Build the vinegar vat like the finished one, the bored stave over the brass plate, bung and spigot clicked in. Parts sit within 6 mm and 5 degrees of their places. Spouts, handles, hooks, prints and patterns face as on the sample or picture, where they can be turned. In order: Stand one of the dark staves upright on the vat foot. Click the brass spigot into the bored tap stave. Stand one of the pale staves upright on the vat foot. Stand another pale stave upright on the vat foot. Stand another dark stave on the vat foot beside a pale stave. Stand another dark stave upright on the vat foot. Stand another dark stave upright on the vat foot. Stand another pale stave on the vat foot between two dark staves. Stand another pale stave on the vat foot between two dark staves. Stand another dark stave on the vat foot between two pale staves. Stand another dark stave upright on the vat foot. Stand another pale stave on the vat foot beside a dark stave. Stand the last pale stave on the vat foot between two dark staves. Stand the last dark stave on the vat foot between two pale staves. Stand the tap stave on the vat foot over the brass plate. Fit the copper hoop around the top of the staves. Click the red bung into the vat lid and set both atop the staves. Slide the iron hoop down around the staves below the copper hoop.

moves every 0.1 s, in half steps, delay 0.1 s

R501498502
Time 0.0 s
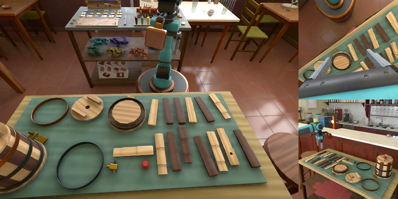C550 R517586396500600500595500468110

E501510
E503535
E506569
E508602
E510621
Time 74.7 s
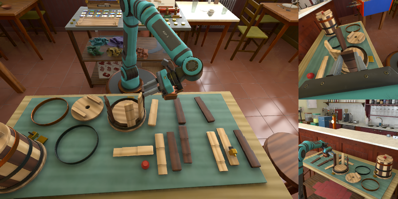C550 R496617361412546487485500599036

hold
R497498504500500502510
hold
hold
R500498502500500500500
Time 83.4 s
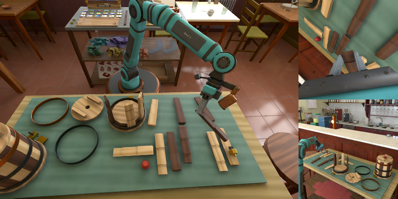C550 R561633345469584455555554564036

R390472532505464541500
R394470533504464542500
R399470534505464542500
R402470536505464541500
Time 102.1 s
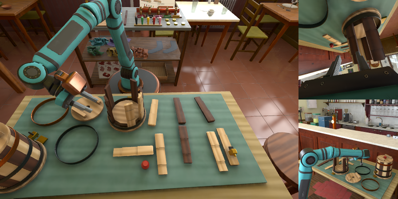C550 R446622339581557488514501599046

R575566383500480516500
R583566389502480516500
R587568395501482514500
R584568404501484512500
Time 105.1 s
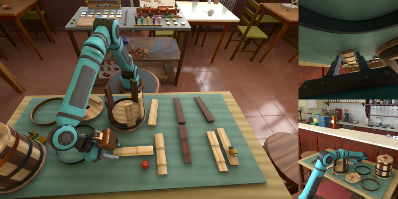C550 R470659306572569504495500600046

hold
R498498502500500502460
R498496502500500500460
R498496502500500500460
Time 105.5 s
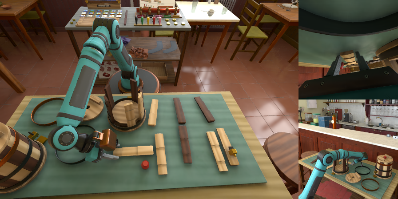C550 R470659306572569504495500600037

R500496502500500500490
R500496502498500500490
R500488502498500500490
R500480502
R500462502
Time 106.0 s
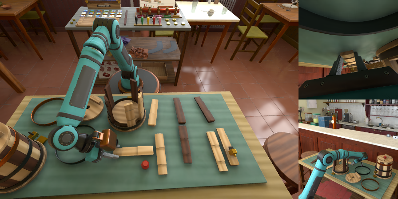C550 R470659306572570504495500600036

R500448504502500500500
R498440506508506500500
R498438508516514501500
R495442512524524503500
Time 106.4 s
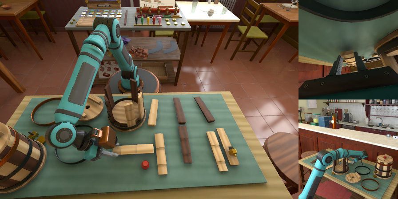C550 R470654307572570504495500600036

R496444516530532503500
R494448520534536504500
R491452524536538504500
R490458527539538504500
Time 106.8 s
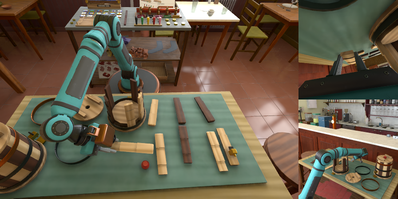C550 R469645308571570504509486599036

R488460530539538504500
R486462531540538504500
R484464533538538505500
R481468533539538504500
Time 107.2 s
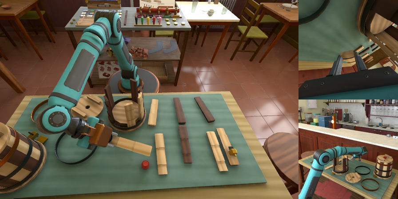C550 R468639312570571504529467590036

R480470536538538504500
R477472537539540504500
R476474536539540504500
R473476536538540504500
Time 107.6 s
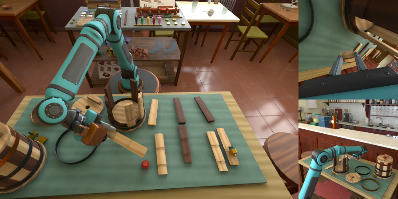C550 R465635317569572505546451574036

R472476536540538503500
R472476538539538503500
R472476537540538503500
R470478535539538504500
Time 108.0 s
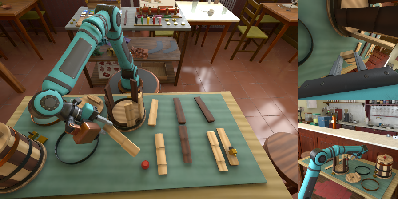C550 R461632322568573506561439551036

R470478535538538505500
R468478535539538504500
R468478536540538505500
R466478535539538503500
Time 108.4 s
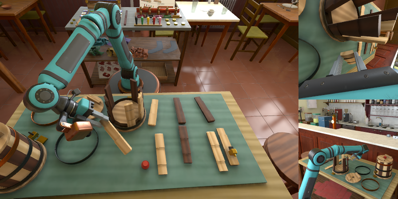C550 R456629327568573507570433525036

R467478535540538504500
R467476534540538504500
R466474533540538504500
R468474532538538504500
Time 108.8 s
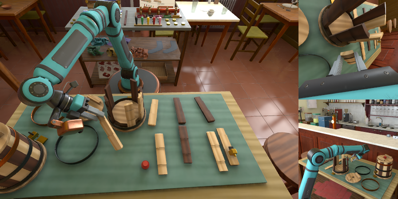C550 R451626332568573508573432496036

R469472533539538504500
R469472533540538502500
R470472534539538503500
R471472533539538504500
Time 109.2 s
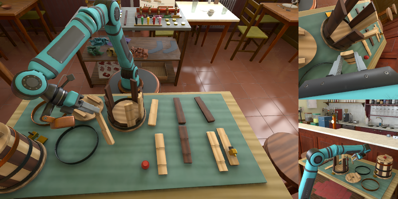C550 R446623337568572510571437468036

R475472533539538503500
R476470533541538504500
R478470533541538503500
R482470533541538503500
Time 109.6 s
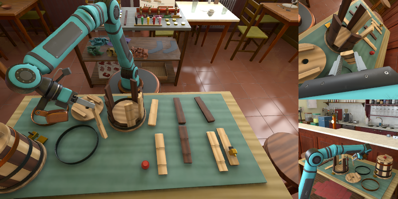C550 R443619341569572511564446445036

R485470533538538503500
R490470531539538503500
R495470531539538504500
R500470531540538504500
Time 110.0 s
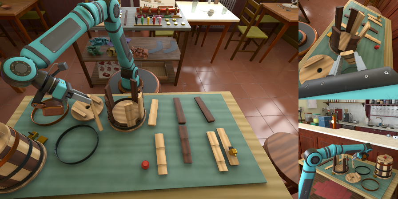C550 R440615346570570512550463421036

R506472531539538504500
R513474528539538503500
R517478527537538505500
R524484523533534503500
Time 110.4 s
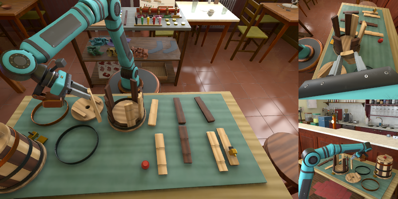C550 R440611350571569512533482407036

R530490519529530502500
R537496515520520501500
R540504512
R537506509
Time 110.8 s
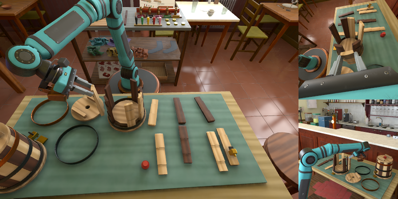C550 R444609353572568511517498402036

R529506507
hold
hold
hold
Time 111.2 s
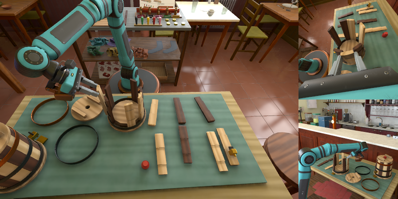C550 R449610354572568511515500401036

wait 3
R502498502
hold
hold
R504498503500502500500
R508500503
R510502504
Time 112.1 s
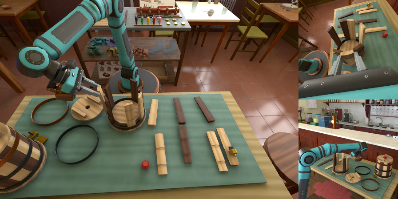C550 R449611354572568511515500401036

R512504504
R512506504
R508510503
R506512503
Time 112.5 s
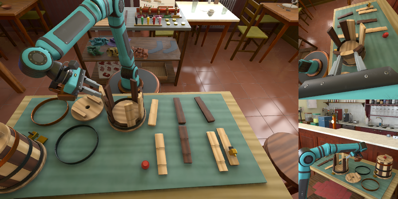C550 R451611354572568511515500401036

R502514502
R502514502
R500514502
R500514502
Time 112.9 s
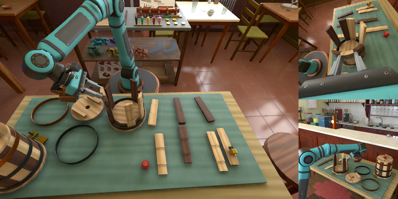C550 R451614354572568511515500401036

R500514502
R500514502
R500514502
R500512502
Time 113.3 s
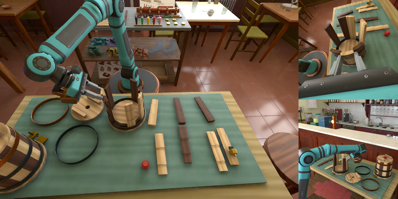C550 R451616354572568511515500401036

R500508502
R500504502
hold
hold
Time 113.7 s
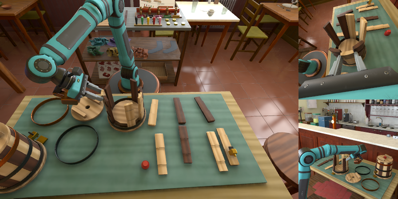C550 R451618354572568511515500401036

R502500502500500500510
hold
hold
hold
R498496502
